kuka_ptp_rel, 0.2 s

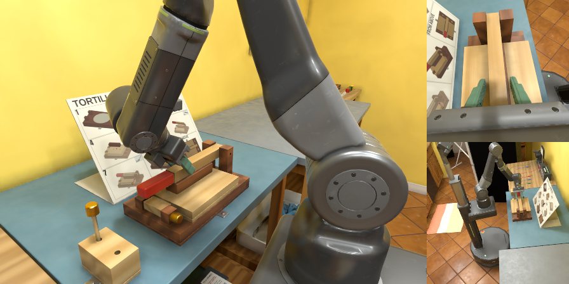R joints -12 38 116 -48 53 148, 426 -104 119, -9 -62 -78, -99 14 0, 45. Torso joints 503. Base. Camera 75 403 429, 43 -82 -37, -88 -47 2

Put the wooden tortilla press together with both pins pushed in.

PTP_REL {A1 -1.14, A2 -1.10, A3 -0.53, A4 1.60, A5 1.50, A6 -1.01}
